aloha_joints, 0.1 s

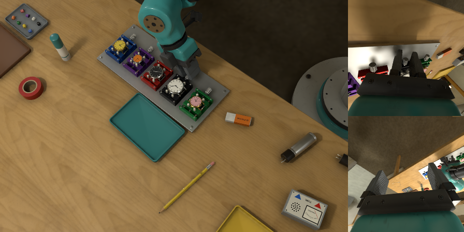R joints -8 19 98 -22 67 18, 577 -305 1120, 0 0 -100, 0 100 0, 94. L joints -24 79 48 -31 85 65, 750 -18 828, -19 35 -92, -43 81 40, 20. Camera 908 502 1699, -8 -43 -90, -93 36 -9
[-0.417, 1.378, 0.830, -0.542, 1.481, 1.142, 0.21, -0.141, 0.338, 1.717, -0.379, 1.164, 0.306, 1.00]

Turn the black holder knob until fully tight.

[-0.404, 1.299, 0.966, -0.503, 1.311, 1.152, 0.29, -0.141, 0.338, 1.718, -0.379, 1.164, 0.306, 1.00]
